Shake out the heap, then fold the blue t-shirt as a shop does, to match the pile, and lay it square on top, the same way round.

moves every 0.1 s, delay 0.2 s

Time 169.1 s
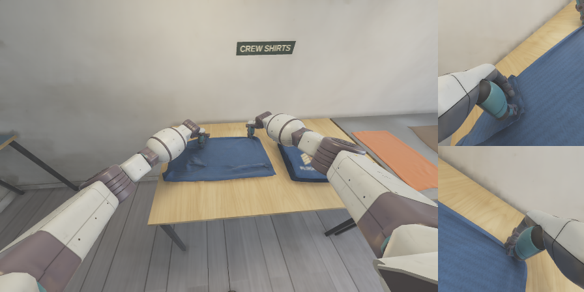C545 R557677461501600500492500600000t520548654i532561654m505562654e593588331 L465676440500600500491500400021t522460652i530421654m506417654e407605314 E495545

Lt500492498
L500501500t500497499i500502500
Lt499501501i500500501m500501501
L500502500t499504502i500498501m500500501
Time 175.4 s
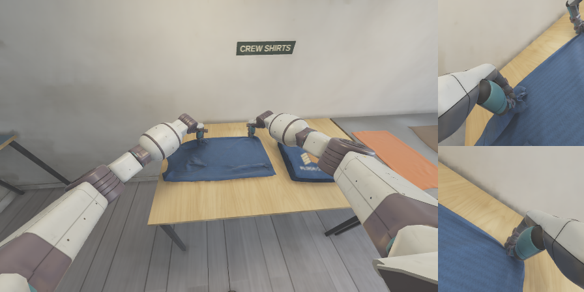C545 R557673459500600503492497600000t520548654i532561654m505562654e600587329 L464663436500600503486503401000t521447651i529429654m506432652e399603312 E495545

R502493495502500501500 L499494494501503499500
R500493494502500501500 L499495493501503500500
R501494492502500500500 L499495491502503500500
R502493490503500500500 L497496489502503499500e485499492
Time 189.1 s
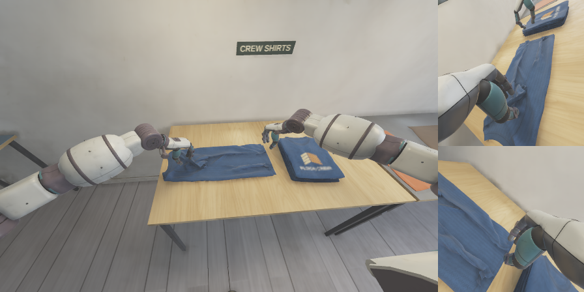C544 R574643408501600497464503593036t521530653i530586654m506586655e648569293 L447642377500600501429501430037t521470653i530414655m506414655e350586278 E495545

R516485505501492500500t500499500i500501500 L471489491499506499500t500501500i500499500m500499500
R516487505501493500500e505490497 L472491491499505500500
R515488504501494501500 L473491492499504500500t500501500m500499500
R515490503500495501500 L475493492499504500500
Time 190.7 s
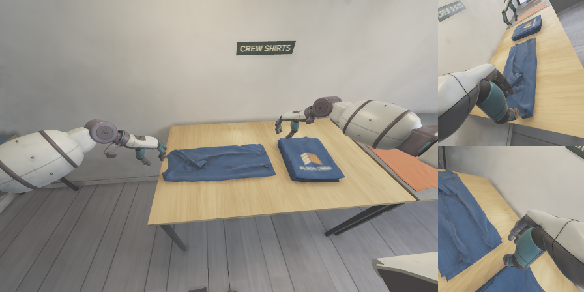C545 R590632412499600501443499582040t521528653i530588655m506588655e652563289 L418634368500600501418501443040t521472653i530412655m506412655e336572260 E495545

R496500500 L496500498 B501498498
R491500501 L493500496 B501497496
R488500502499499500500 L490500495500499500500 B502495495
R485501501499498500500 L487500493500498500500 B503493493
R482500501500498500500 L484500491500498500500 B503492492
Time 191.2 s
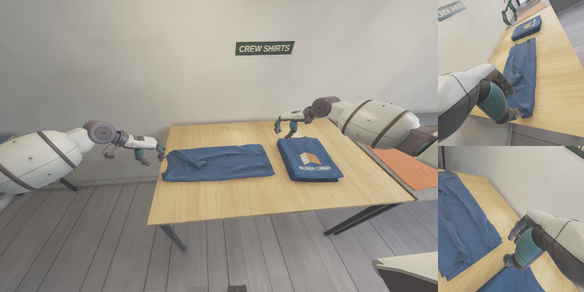C545 R586632412499600500442500582040t521528653i530588655m506588655e651563291 L415634366500600501418501442040t521472653i530412655m506412655e335571257 E495545

R479501501500498500500 L482500489499498500500 B503491490
R474500501500498500500 L478500487499498500500 B504489489
R472500501500497500500e492501512 L476500486500497500500 B505488487
R470501501500497500500 L475500486500497500500 B505487486
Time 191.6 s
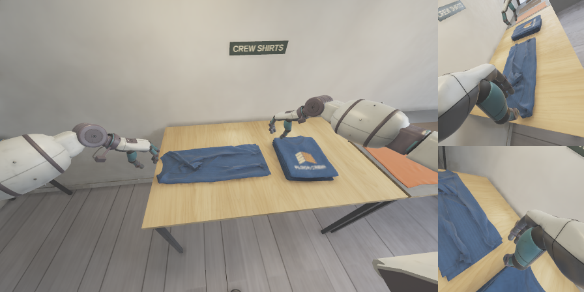C545 R578632413500600500440500580040t521528653i530588655m506588655e649565294 L409634362501600500420501440040t521472653i530412655m506412655e333567251 E495545

R468501501500497500500 L474500485500497500500 B505486486
R467500500500497500500 L473500483500497500500 B506485485
R466499499500497500500 L472500481500497500500 B506485484
R466500499500497500500 L472501481499497500500 B506485484
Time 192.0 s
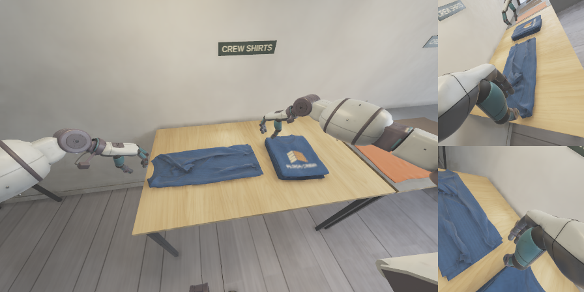C545 R563632413500600500436500577040t521528653i530588655m506588655e644566300 L396634354501600501423501436040t521472653i530412655m506412655e328560239 E495545

R465500499500497500500 L472500481499497500500 B506485485
R465500499500497500500e487502515 L472500481500497500500 B505486485
R466500498500497500500 L473500481500497500500 B505486485
R468499497500497500500 L475501481500497500500 B505486485
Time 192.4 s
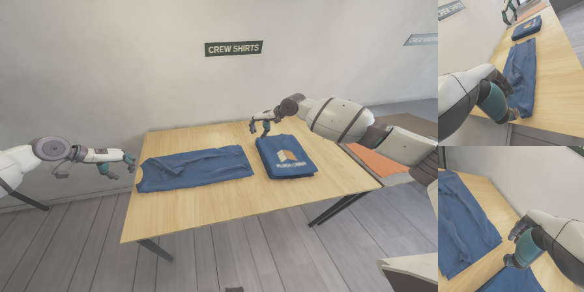C545 R548632413500600500433500574040t521528653i530588655m506588655e638568306 L383634346500600501426501432040t521472653i530412655m506412655e326551228 E495545

R470499497500497500500 L477500482500497500500 B505487486
R472501498500497500500 L479500483 B505488487
R474501498500498500500 L480500485499498500500 B505489488
R476500497500498501500 L482500487500498500500 B504490490
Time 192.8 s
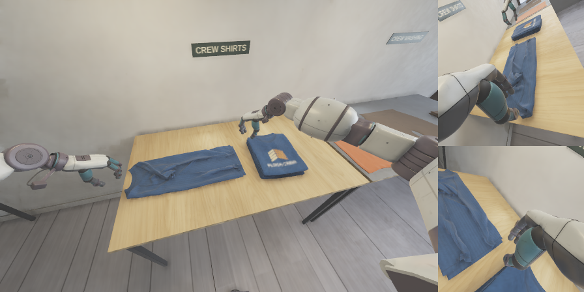C545 R534631412500600500430500571040t521528653i530588655m506588655e632570312 L373634338500600501429501430040t521472653i530412655m506412655e325542219 E495545

R481500497500498500500 L485501488500498500500 B503491491
R484500497 L488500489 B502493493
R488499498500499500500 L490499492500499500500 B502495494
R491499499e497498503 L493500495500499500500 B502496496
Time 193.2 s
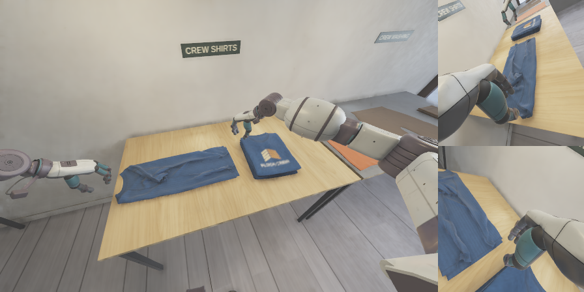C545 R526632411500600500428500569040t521528653i530588655m506588655e628572315 L366634332500600500431500428040t521472653i530412655m506412655e325536214 E495545

R494500500e498497502 L496501497
hold
hold
hold
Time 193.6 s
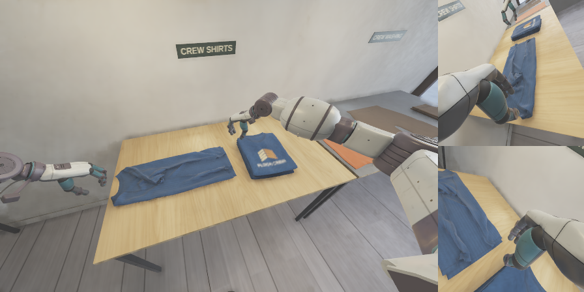C545 R523632411500600500427500569040t521528653i530588655m506588655e627572317 L364634331500600500432500427040t521472653i530412655m506412655e325535213 E495545

L500500500
hold
hold
R500499500 L500499500
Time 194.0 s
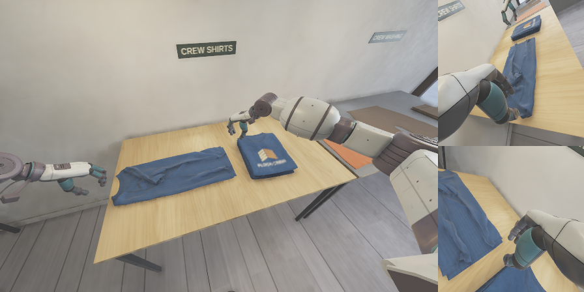C545 R523632411500600500427500569040t521528653i530588655m506588655e627572317 L364634331500600500432500427040t521472653i530412655m506412655e325535213 E495545

R500497500 L500498500
Re503504503 Le500498500
R500499500e505508505 L500499500e500497501
R500501500500500500500e506512506 Le501497501
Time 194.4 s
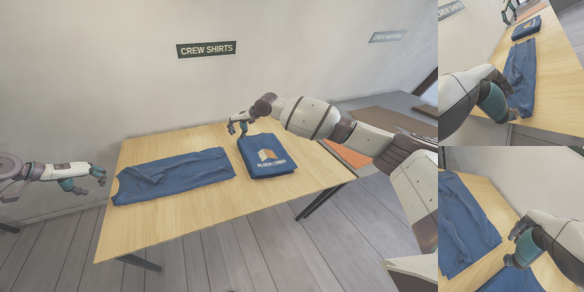C544 R523630410500600500427500569040t521528653i530588655m506588655e627571316 L364633331500600500432500427040t521472653i530412655m506412655e325534212 E495545

Re506509506 L500495503501500500500e501495499
Re506512506 Le502497500
Re506516507 Le503499500
Re505517508 L499499500e503500499
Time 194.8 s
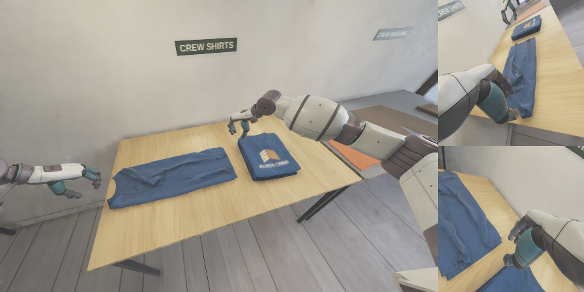C545 R524623402500600500427500569040t521528653i530588655m506588655e630570311 L365626323500600500432500427040t521472653i530412655m506412655e326526205 E495545

R500498500e505517507 Le504500498
Re504517507 Le504502498
Re503518507 Le505504498
R500499500e502518507 L500500500e505505497
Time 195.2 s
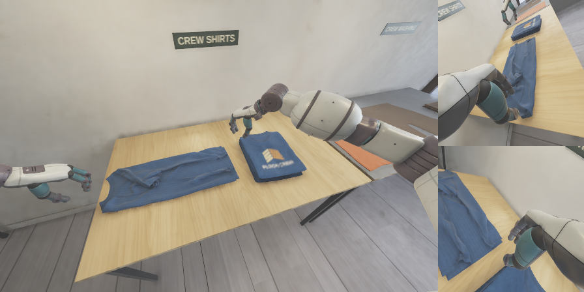C545 R525612394500600500428500569040t521528653i530588655m506588655e633567306 L366615315500600501432500427040t521472653i530412655m506412655e329515197 E495545

Re502517507 Le505506497
R500500500e502516507 Le505507497
Re501516506 L499501500e505507497
R500500500e500514505 Le504507497
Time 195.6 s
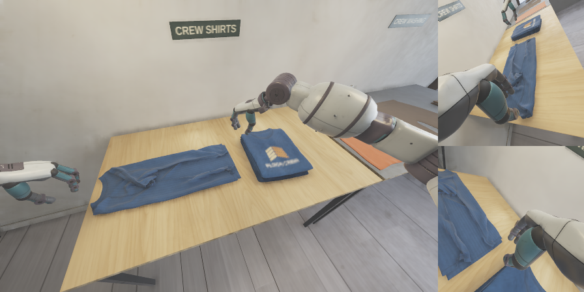C545 R525602389500600500428499569040t521528653i530588655m506588655e635564304 L366605310500600501432500427040t521472653i530412655m506412655e332508191 E495545

R500500500e500511505 Le503507498
R500502499e500508504 Le503506499
Re499507503 L500501500
L500501500
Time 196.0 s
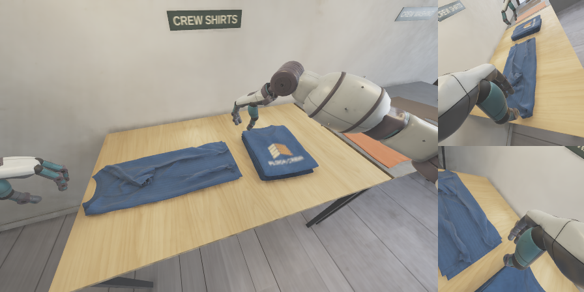C545 R525594386500600500428500569040t521528653i530588655m506588655e636560303 L367596307500600501432500427040t521472653i530412655m506412655e334501186 E495545

hold
hold
hold
hold
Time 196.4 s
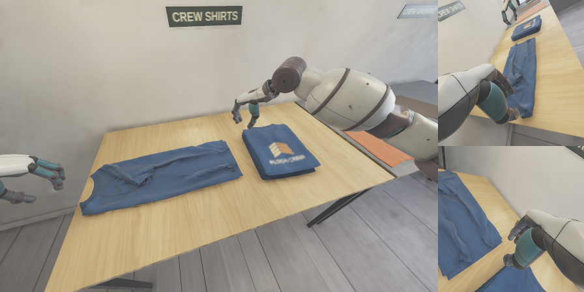C545 R525593386500600500428500569040t521528653i530588655m506588655e636560302 L367595306500600501432501427040t521472653i530412655m506412655e334501185 E495545

hold
R493501496500498500500 L499501502500501500500
R486501492500497500500 L498501504
R482501491500497500500 L498501505499502500500
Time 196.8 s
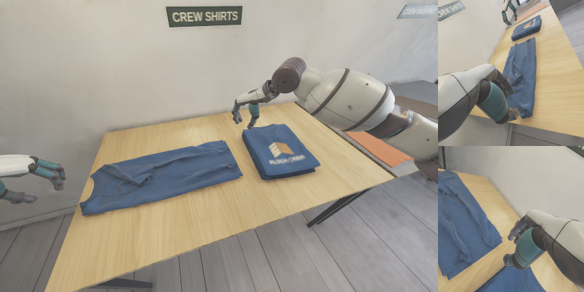C545 R524593385500600500427500568040t521528653i530588655m506588655e635561303 L366595307500600501431501427040t521472653i530412655m506412655e333501186 E495545

R481501490500496500500 L498501505
R480501489500496500500 L498501506500502500500
R480501489499496500500 L498501506500502500500
R478501488499495500500 L497501506500502500500
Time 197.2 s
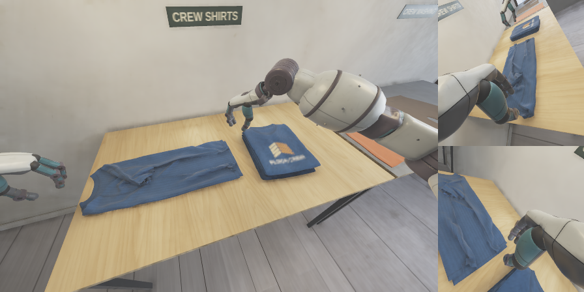C545 R516593380500600500423500564040t521528653i530588655m506588655e632562306 L366596309500600500429500429040t521472653i530412655m506412655e332504188 E495545

R475501487500495500500 L497501507500502500500
R474502485500495500500 L497502508500503500500
R472502484500494500500e487501512 L497502508500503500500
R470502484500494500500 L497502509500503500500
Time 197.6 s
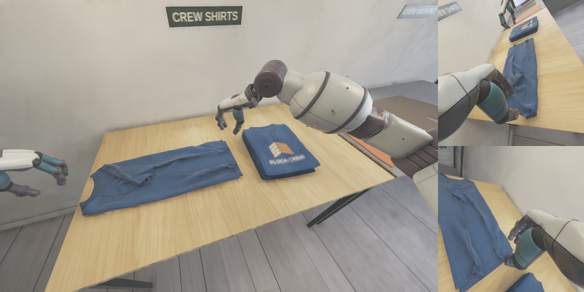C545 R504593374500600500418500557040t521528653i530588655m506588655e626564310 L364596312500600500426500432040t521472653i530412655m506412655e331508191 E495545

R468501483500493500500 L497502510500503500500
R465502482500493500500 L496503511500503500500
R462504480500493500500 L496504511500504500500
R460504479500492500500 L496504512500504500500
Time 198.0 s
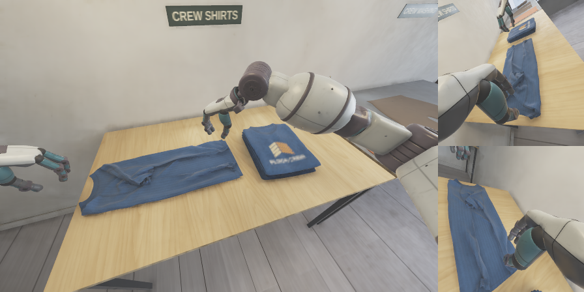C545 R489594366500600500413500548040t521528653i530588655m506588655e618565316 L363596317500600500423500436040t521472653i530412655m506412655e329513195 E495545

R459503478500491501500e471503516 L496505514500504500500
R457504477500491501500 L496505514500504501500
R456505477499491500500 L495505514500504501500
R454506476499491500500 L495506515500505500500
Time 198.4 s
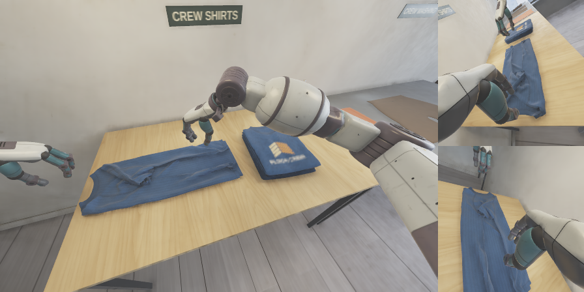C545 R471596356500600500407500536040t521528653i530588655m506588655e606567323 L361598322500600500419500441040t521472653i530412655m506412655e327522201 E495545

R453505476500490501500 L496507516500505500500
R452506475500490501500e459505514 L496508517500505500500
R452506475500490500500e457503513 L496507517501505500500
R451506475500490500500e455504511 L496507517501505501500
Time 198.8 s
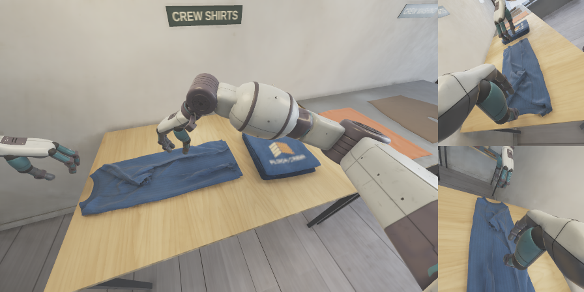C545 R450598345501600499402501522040t521528653i530588655m506588655e588570330 L359601329501600500415500448040t521472653i530412655m506412655e326533208 E495545

R451506475500490501500e455505509 L496507516500504501500
R452507476500491501500 L496508516500504500500
R453507477500491501500 L496507517500505500500
R453507477500492501500 L496507518500505501500
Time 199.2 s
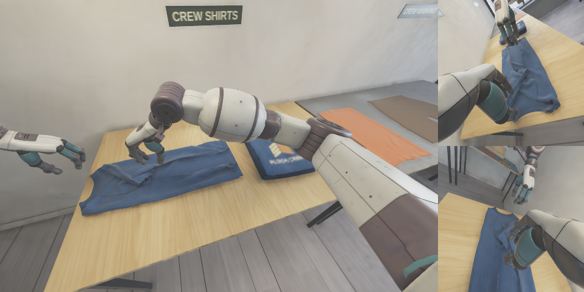C545 R431601336501600499400501509040t521528653i530588655m506588655e567572334 L357604336500600500412500453040t521472653i530412655m506412655e326544216 E495545

R453508477500493501500 L496509518500505501500
R454509478500493501500e456502499 L496509518500504500500
R456510480500494501500 L496509517500504500500
R459510481501494501500 L496510516500504501500
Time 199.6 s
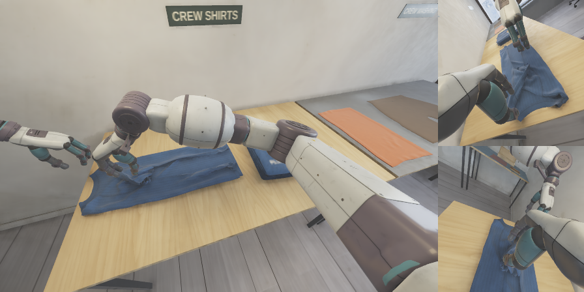C545 R408605325501600499400501496040t521528653i530588655m506588655e547573335 L355608345501600500408501460040t521472653i530412655m506412655e328555226 E495545

R461511482501494501500 L498510516500504501500
R463511484500495501500e465498495 L498510515500503501500
R466512486500495501500e470483500 L499510513500503500500
R470511488500495501500e475473503 L499511511500503500500
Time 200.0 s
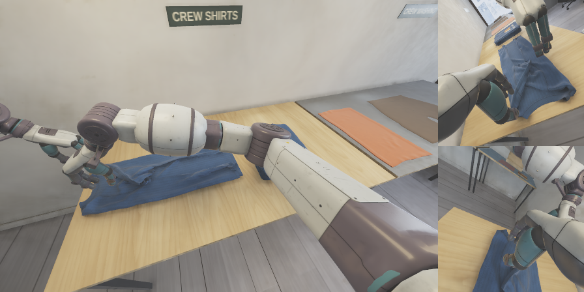C545 R391610317501600499401501487040t521528653i530588655m506588655e529574332 L354613351500600500406500466040t521472653i530412655m506412655e331562235 E495545

R474511489500496501500e477480500 L499510510500503501500
R477511490500497501500e478495496 L500509508500503501500
R480511491500497501500e480504493 L500510506501502500500
R482512493500498501500 L501511506501501500500
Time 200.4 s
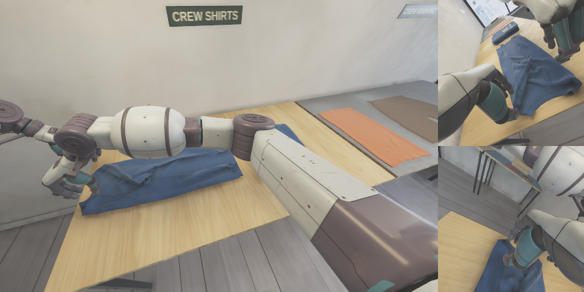C545 R379615313501600500402501481040t521528653i530588655m506588655e518566332 L354617355500600499405500470040t521472653i530412655m506412655e334566241 E495545

R483511494500499501500 L500509505
R486515495 L502512504
R488516495 L502513503500501500500
R489516496 L502513503
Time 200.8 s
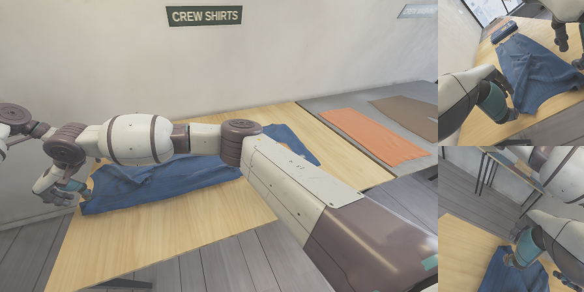C545 R373621310500600499402500480040t521528653i530588655m506588655e511569329 L354622358500600500404500471040t521472653i530412655m506412655e335569244 E495545

R489514496 L501512502
R493509498 L500507501
hold
hold
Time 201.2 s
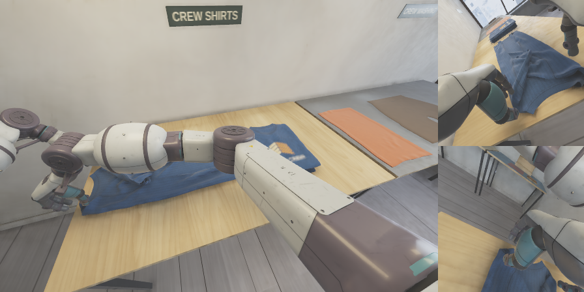C545 R369626309500600499402500480040t521528653i530588655m506588655e507573326 L355626358500600500404500471040t521472653i530412655m506412655e336571245 E495545

L501500500
hold
hold
R500502500 L500502500
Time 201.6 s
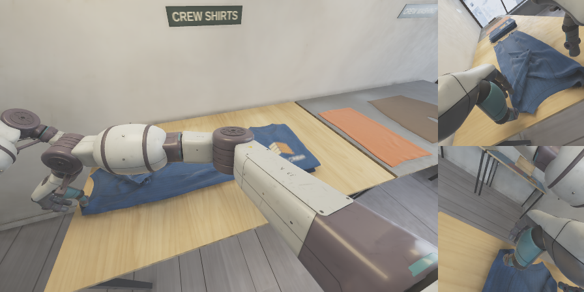C545 R369626309500600500402500480040t521528653i530588655m506588655e507573326 L355626358500600500404500471040t521472653i530412655m506412655e336571245 E495545

R500504500 L500503500
R500505500 L500505500
R500506501 L500506500
R500508501 L500507499
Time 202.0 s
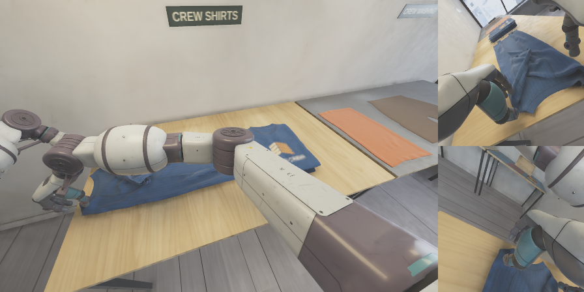C545 R369627309500600500402500480040t521528653i530588655m506588655e507573326 L355628358500600500404500471040t521472653i530412655m506412655e336572245 E495545

R500509500 L500508499
R499509500e499500500 L500509499
R499510500e498501499 L500510499
R499510501 L499510499
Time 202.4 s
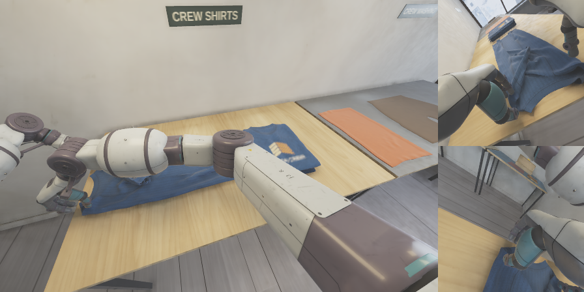C545 R369631309500600500402500480040t521528653i530588655m506588655e507575325 L355631358500600500404500471040t521472653i530412655m506412655e337573245 E495545

R500509501 L499509500
R500508501 L500507500
R500506501 L500506500
R500505500 L500505499
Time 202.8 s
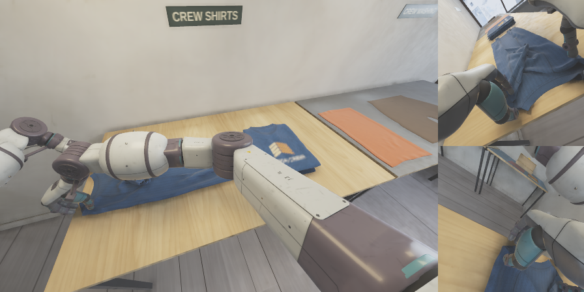C545 R369635310500600500402500480040t521528653i530588655m506588655e507577324 L354635358500600500404500471040t521472653i530412655m506412655e337574245 E495545

R500504500 L500504499
hold
R500501500
hold
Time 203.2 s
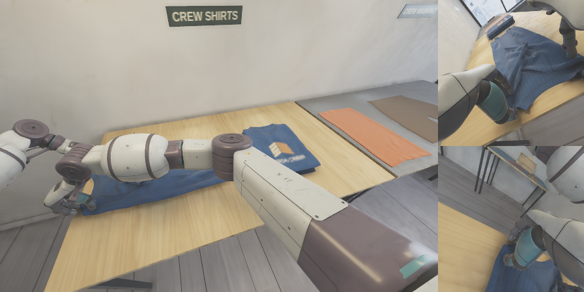C545 R369637310500600500402500480040t521528653i530588655m506588655e506578324 L354637358500600500404500471040t521472653i530412655m506412655e337575245 E495545

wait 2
R500501500 L500501500m500499500
R500502500 L500502500
R500503500 L500503500
R500503500t501501500i500499500m500498500 Lt500499500i500502500m500502500
R500503500t501503500 Lt500498500m500501500
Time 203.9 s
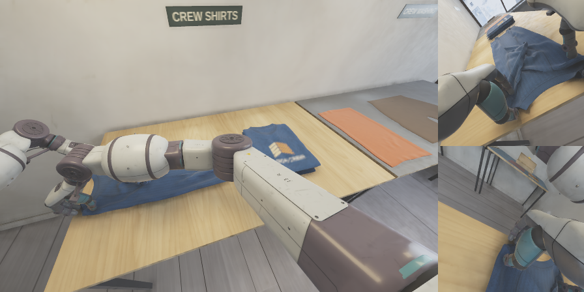C545 R369638310500600500402500480040t521528653i530588655m506588655e507578324 L354637358500600500404500471040t521472653i530412655m506411654e337575245 E495545

R501503501t501508499i500495499m500497499 L501502500t501493499i500505499m500502499
R501503501t501516497i500490498m500495498 L502502501t500498500i500503500m500502500
R501502501t502522494i500485496m500492497 Lt500497499i500503499
R502502500t502521494i500487497m500492498 L501502500t501489498i500508499m500504500
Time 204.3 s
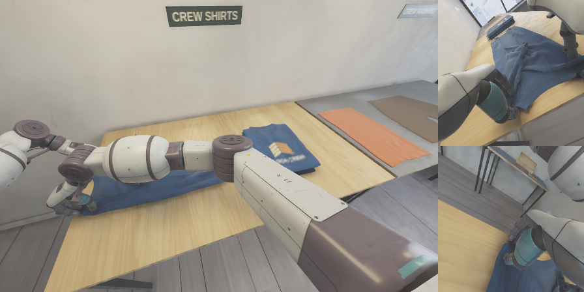C545 R369639310500600500402500480028t522535652i530583654m506585654e507579324 L355637358501600500404501471033t522468653i530415654m506414654e337575245 E495545

R502503500i500491498m500494499 L501503500t502479494i500514496m500507498
R501503500i500494499m500495500 L501503501t502478494i500515496m500507498
R501503501t500506499i500494499m500496500 L501502501t501484495i500512496m500507498
R502503501m500496500 L501501501i500507499m500505499
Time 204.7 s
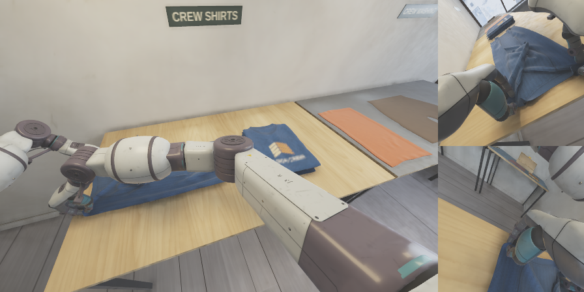C545 R370639310500600500402500480003t523552648i530573652m506577652e508579324 L356638358500600500404500471008t524451648i530427651m506420652e338576245 E495545

Rt500506499i500493499m500496500 L502502501t500494498i500506499m500505499
R502503502m500496500 Lt500493499i500507499m500504500
R502503502500500499500t500506498i499492498 L502503501t500492498i499508498m500505500
R503503502i499492497m500496499 Lt500490498i499508498m500505500
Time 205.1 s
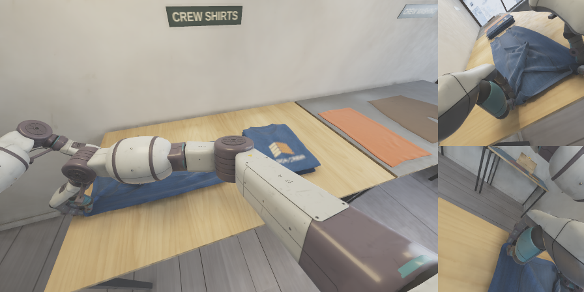C544 R370640310500600500402500479000t523553649i530573653m506573653e508580324 L356638358500600500404500471000t524448648i530430652m506425652e338576245 E495545

Rt501509497i499490497m500496499 L502503501t501489496i499509497m500505499
R502503502t501511496i500488496m500496498 Lt501488496i500510497m501505499
R502503502t502512496m500496499 L502503501t501488495i500511496
R503503502t502513496i500487496m500496499 Lt501487495m500504499
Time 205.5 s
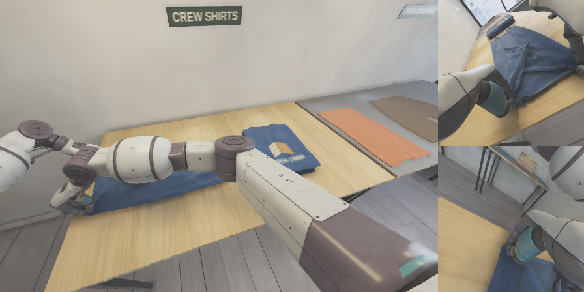C544 R371640310500600500402500479000t522553649i529572653m506571652e509580324 L357638359500600500404500471000t523447649i529431652m506430652e338576246 E495545

Rt502513495 L502503501i500510497
R502503502t502513495i500486495m501495498 Lt501488496
R502503502t502514495i500485495 L501503501m500503500
R502503502 L501504501t502487495i500510496m501504499
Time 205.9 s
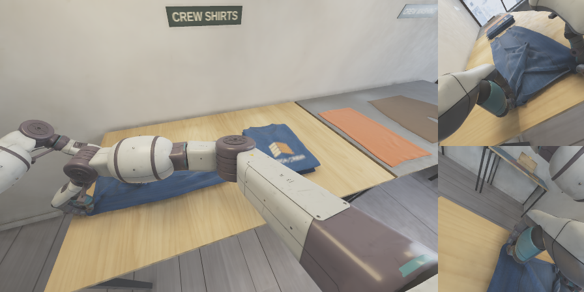C544 R372639310500600500402500479000t523553650i530572654m506570652e509580325 L358638359500600500404500471000t522446649i530434653m506431652e338576246 E495545

Lt502486495i499511496
Rt501515494m500495498 Lm501504499
L500503500m500504499
Ri499485494 Lt502485494i500512495m500505498
Rm500494498 Li500513495m500505498
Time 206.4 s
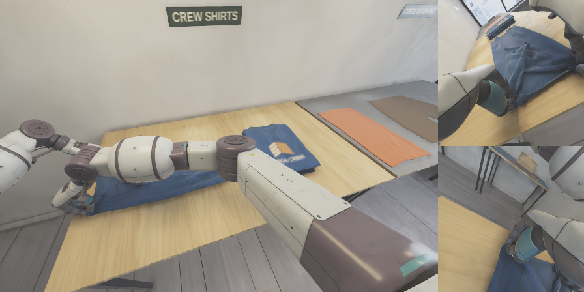C544 R372639311500600500402500479000t523554650i531572654m506570652e510580325 L358637359500600500404500471000t522446650i530434653m506432653e338576246 E495545

Lt502484494
hold
Ri498484494
Li499513495m500506498
hold
R502501502i500484494 L501501501t502483493
R504496502 L503497502i500514494
R505491502 L505493502
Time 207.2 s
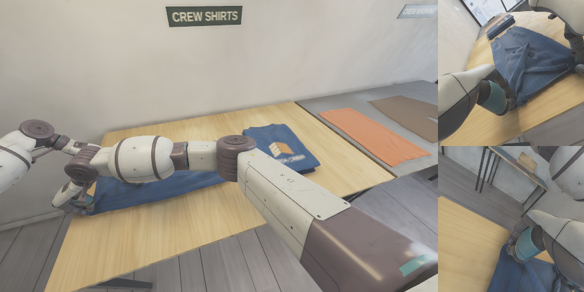C544 R373639311500600500402500479000t522553650i530572654m506569653e510579325 L358637359500600500404500471000t522446651i529434654m505433653e338576246 E495545

R505488502t502516494 L506489502
R506487502 L506486502
R507486502 L506486503
R508486503i499484494 L507486503
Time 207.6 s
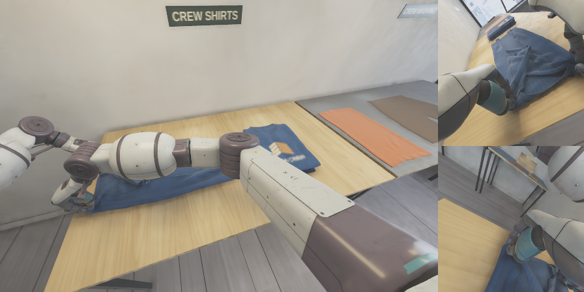C545 R375635311500600500402500479000t522553650i530572654m506568652e512577326 L360633359500600500404500471000t522446650i531434654m505433653e338575246 E495545

R510485504m500495498 L509486503
R512484503 L511484504500500499500
R513483504t502516493 L513483504
R515481505i499483494e514488509 L515482505500500498500
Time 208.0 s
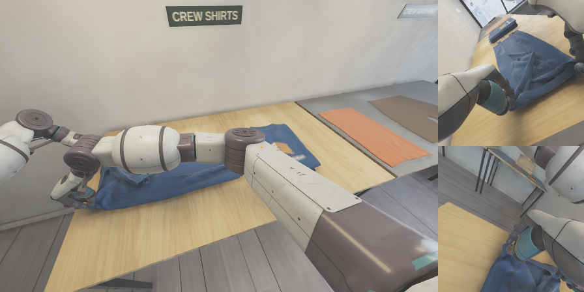C545 R380627313500600500402500480000t522553650i530572654m506568652e517575329 L365625361501600500404501471000t522446650i531434654m505433653e338574247 E495545

R517480505 L517481506
R520480506t502517493 L519480506501500498500
R522479506m501495498 L521479507501500498500
R524478508500500500500 L523479507e502496509
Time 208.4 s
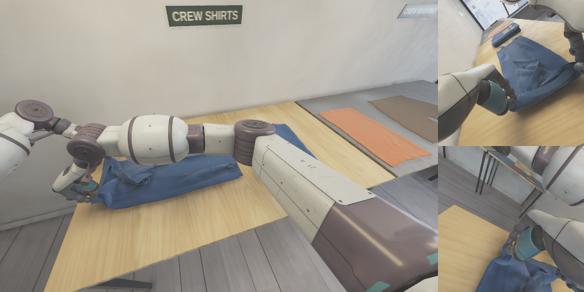C545 R388618315500600500402500480000t522553651i530572655m506567652e524570333 L373616363503600501404503471000t522446650i531434654m505433653e338573249 E495545

R525478508 L525479507500500498500
R526478508 L526477508501500497500
R527477508e525486507 L527478509
R527477508 L527478509501500498500
